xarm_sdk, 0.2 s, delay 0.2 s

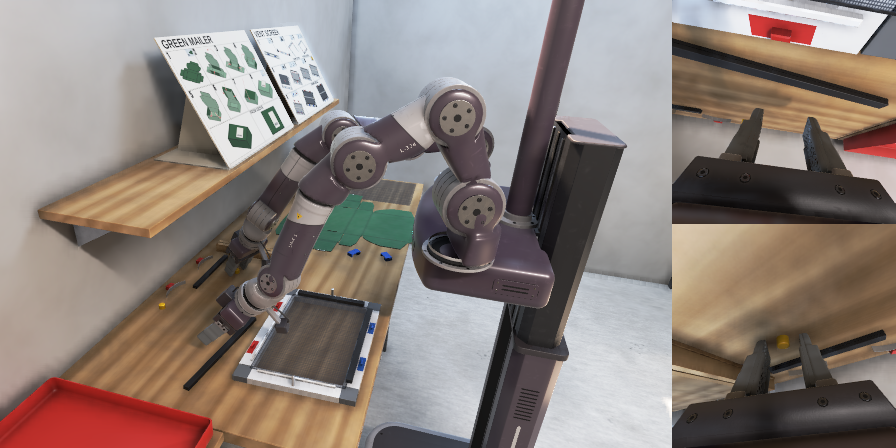R 622 -23 18, 47 -19 -86, 38 92 1, 37. L 531 271 55, 69 -3 -73, 4 100 -1, 50. Base. Camera 114 945 681, 21 -87 -44, -97 -25 4
right.set_servo_cartesian([622.5, -23.4, 17.6, 179.6, 30.3, 157.2])
right.set_gripper_position(335)
left.set_servo_cartesian([530.6, 271.1, 54.8, -179.6, 43.5, 178.0])
left.set_gripper_position(452)
base.move(0.0, 0.0, 0.0)

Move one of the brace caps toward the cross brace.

right.set_servo_cartesian([623.2, -23.7, 20.0, 179.6, 29.9, 157.0])
right.set_gripper_position(1)
left.set_servo_cartesian([530.7, 271.2, 54.8, -179.5, 43.5, 178.0])
